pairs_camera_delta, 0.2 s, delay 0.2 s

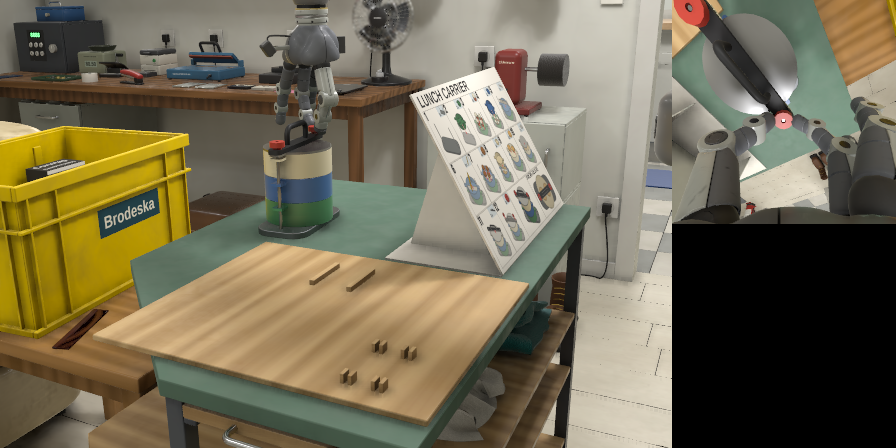R -40 -195 1408, 2 95 30, -45 -26 85, 21, tips 0 -24 175, 30 95 176, 0 21 178, -30 97 175. Base. Camera 415, -2 -95 -30

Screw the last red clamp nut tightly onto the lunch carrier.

position x=+0 y=-1 z=-1 rotation rx=-1.1 ry=-45.8 rz=-14.3 grip=+8 thumb thumb_x=+0 thumb_y=-3 thumb_z=+0 index index_x=+0 index_y=+2 index_z=-1 middle middle_x=+0 middle_y=+5 middle_z=+0 ring ring_x=+0 ring_y=+1 ring_z=-1 | base forward=+0 left=+0 turn_left=+0.0
